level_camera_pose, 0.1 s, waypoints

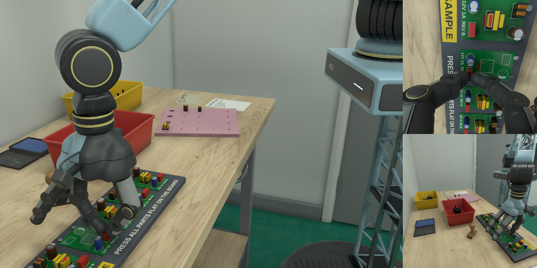R -162 383 519, -1 100 0, -94 -1 33, 1, tips 0 -14 175, 30 116 164, 0 11 177, -30 116 164. Camera 431, 0 39 92, 100 0 0
R459596380499600500406499533001t500500500i500500500m500500500r500500500

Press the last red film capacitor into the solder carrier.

R459596380498600500406498533000t500502499i500499500m500493497r500499500
